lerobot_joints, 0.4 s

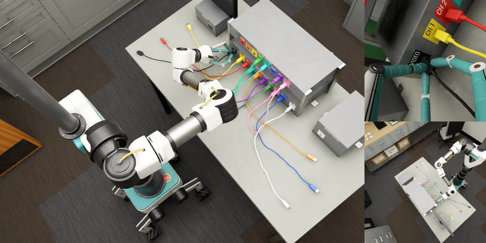R joints 83 6 -121 94 25 -80 -61, 691 90 53, 80 -10 -59, -59 3 -81, 9, tips 0 -2 195, 15 9 198, -11 7 197. Torso joints 395. Base. Camera 144 -611 1428, 11 38 -92, 79 -60 -15
{"j1.pos": 83.3, "j2.pos": 5.9, "j3.pos": -121.1, "j4.pos": 93.9, "j5.pos": 24.6, "j6.pos": -79.7, "j7.pos": -61.4, "grip.pos": 5, "thumb_x.pos": 0.0, "thumb_y.pos": -2.2, "thumb_z.pos": 195.2, "index_x.pos": 15.3, "index_y.pos": 8.6, "index_z.pos": 197.9, "middle_x.pos": -11.2, "middle_y.pos": 7.4, "middle_z.pos": 197.3, "t1.pos": 394.9, "forward.pos": 0.0, "left.pos": 0.0, "turn_left.pos": 0.0}

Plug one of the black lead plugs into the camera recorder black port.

{"j1.pos": 80.7, "j2.pos": -1.3, "j3.pos": -117.8, "j4.pos": 84.1, "j5.pos": 31.1, "j6.pos": -87.6, "j7.pos": -58.8, "grip.pos": 7, "thumb_x.pos": 0.0, "thumb_y.pos": -2.1, "thumb_z.pos": 195.4, "index_x.pos": -15.7, "index_y.pos": -1.4, "index_z.pos": 185.9, "middle_x.pos": 19.2, "middle_y.pos": -2.3, "middle_z.pos": 183.9, "t1.pos": 394.9, "forward.pos": 0.1, "left.pos": 0.1, "turn_left.pos": 0.0}
